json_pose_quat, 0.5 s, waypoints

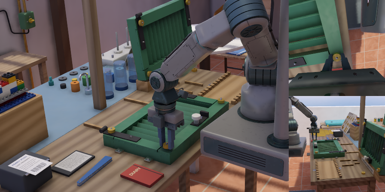R 253 282 844, 0 0 -100, -100 3 0, 24. Base. Camera -571 1359 1608, 59 -70 -40, -78 -62 -6
{"arm": {"position": [0.253, 0.282, 0.844], "rotation": [0.001, -0.696, 0.718, 0.001], "gripper": 0.024}, "base": [0.000, 0.000, 0.000]}

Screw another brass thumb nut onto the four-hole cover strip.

{"arm": {"position": [0.253, 0.282, 0.843], "rotation": [0.001, -0.858, 0.514, 0.001], "gripper": 0.039}}
